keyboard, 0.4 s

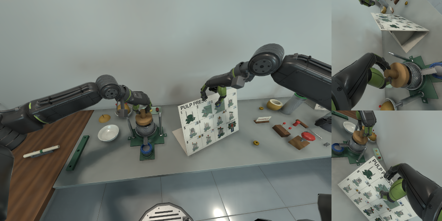R 200 300 389, 8 99 7, -70 0 72, 42, tips 15 18 124, 24 75 125, 6 75 126, -10 40 66, -21 39 60. L -119 389 411, -13 96 26, -90 0 -43, 21, tips 15 -29 124, 24 -64 125, 6 -65 125, -10 -43 56, -22 -42 51. Base. Camera 625, 0 68 73, 100 0 0

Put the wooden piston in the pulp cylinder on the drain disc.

R> d94 f3 s7 k1 e4 j2 L> x15
